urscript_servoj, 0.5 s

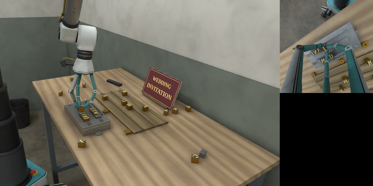R joints -3 113 -66 143 52 -35 52, 133 -438 79, -15 6 -99, 99 6 -15, 16, tips 0 -18 200, 6 4 197, -15 10 200. Torso joints 534. Base. Camera -489 -1112 529, 78 48 -40, 53 -85 3
servoj([-0.0444, 1.9781, -1.1561, 2.4965, 0.9098, -0.6136, 0.9076])
rq_move(232)
set_thumb([0.000, -0.018, 0.200])
set_index([0.006, 0.004, 0.197])
set_middle([-0.015, 0.010, 0.200])
set_torso([0.534])
set_base([0.000, 0.000, 0.0000])

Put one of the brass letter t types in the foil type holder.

servoj([-0.0344, 1.9450, -1.1963, 2.4782, 0.8351, -0.6075, 0.9379])
rq_move(254)
set_thumb([0.000, -0.008, 0.197])
set_index([0.005, 0.003, 0.197])
set_middle([-0.006, -0.001, 0.196])
